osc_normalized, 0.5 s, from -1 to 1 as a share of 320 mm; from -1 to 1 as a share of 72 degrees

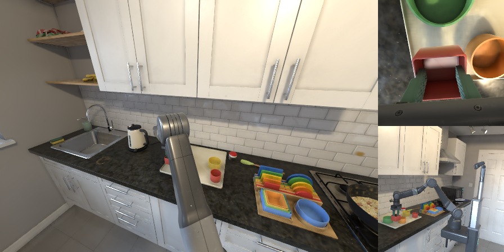R 594 349 124, 1 0 -100, -5 -100 0, 44. Base. Camera -79 28 691, 88 25 -40, 27 -96 0

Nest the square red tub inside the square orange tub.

[-0.061, -0.377, 0.125, 0.000, 0.000, 0.000, 0.14, 0.000, 0.000, 0.000]
